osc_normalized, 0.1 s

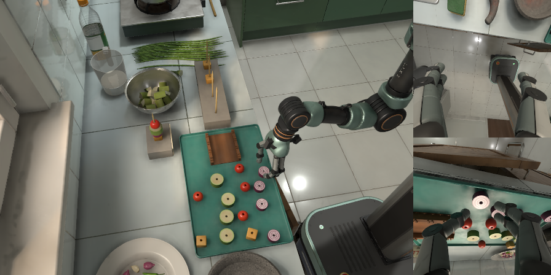R 479 -186 50, 30 11 -95, -18 98 6, 43, tips 0 -31 145, 12 29 147, -12 29 147. L 411 363 278, 0 0 -100, 0 -100 0, 126, tips 0 75 145, 12 -74 147, -12 -74 147. Base. Camera 768 300 1014, -12 -55 -82, -97 25 -3

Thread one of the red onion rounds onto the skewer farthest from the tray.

[-0.003, -0.004, -0.047, 0.000, 0.000, 0.000, 0.33, 0.000, 0.000, 0.000, 0.000, 0.000, 0.000, 0.000, 0.000, 0.000, 0.000, 0.000, 0.000, 0.000, 0.000, 0.000, -1.00, 0.000, 0.000, 0.000, 0.000, 0.000, 0.000, 0.000, 0.000, 0.000, 0.000, 0.000, 0.000]
